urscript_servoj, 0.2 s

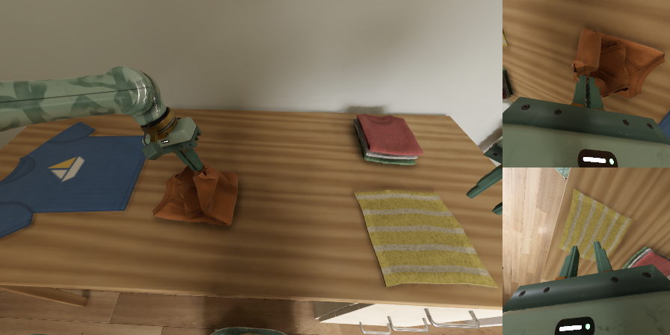R joints 132 85 -115 124 -121 118 -129, 357 -388 1052, -1 1 -100, 78 62 0, 28. L joints 99 48 -101 104 123 -74 70, 480 160 962, 0 -36 -93, 4 93 -36, 4. Torso joints 327. Base. Head 3 50. Camera 147 5 1358, 64 3 -77, 5 -100 0
servoj([2.3004, 1.4750, -2.0107, 2.1678, -2.1178, 2.0593, -2.2491]) # right
rq_move(189) # right
servoj([1.7293, 0.8294, -1.7666, 1.8066, 2.1425, -1.2983, 1.2239]) # left
rq_move(246) # left
set_torso([0.327])
set_base([0.000, 0.000, 0.0000])
set_head([0.0539, 0.8714])

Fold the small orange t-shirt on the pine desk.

servoj([2.3004, 1.4740, -2.0105, 2.1686, -2.1174, 2.0591, -2.2473]) # right
servoj([1.7845, 0.7225, -1.7802, 1.8055, 2.1466, -1.3329, 1.3547]) # left
set_head([0.0535, 0.8729])
